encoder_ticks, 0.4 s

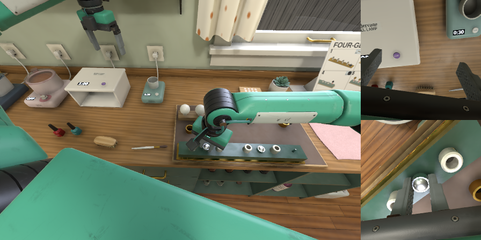R joints 89 17 -91 126 -92 89 -57, 367 8 923, 1 0 -100, 26 96 0, 22. L joints 127 66 -111 93 105 -102 26, 555 468 1119, 0 0 -100, 0 -100 0, 110. Torso joints 584. Base. Camera 126 26 1367, 58 20 -79, 32 -95 0
3064,2246,1008,3478,998,3066,1405,22,3490,2797,788,3105,3244,885,2344,110,584,0,0,2048

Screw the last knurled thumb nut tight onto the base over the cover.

3056,2247,1012,3478,992,3070,2045,0,3490,2797,788,3104,3245,883,2343,110,582,0,0,2048
